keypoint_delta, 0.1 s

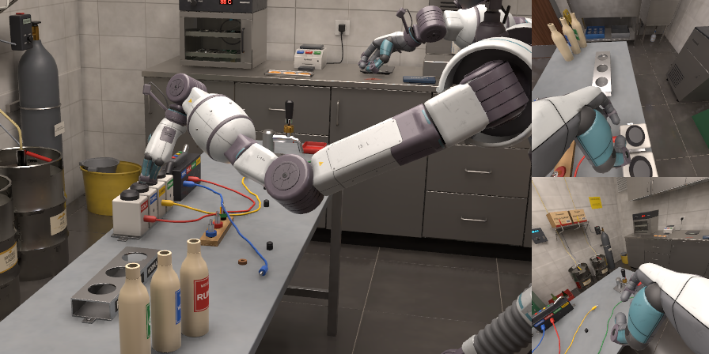R 312 399 2532, -63 76 -16, -25 -1 97, 14, tips 24 34 133, 26 82 135, 9 54 93. L -315 616 2075, -41 84 34, 2 -37 93, 14, tips 24 -34 133, 26 -82 135, 9 -55 92. Base. Camera 1586, 0 28 96, 100 -1 0

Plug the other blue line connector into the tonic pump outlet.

R500501501501499495498499503i500501500m500500500 L500500501500502496500499504t500500500i500500500m500500499 B496531499
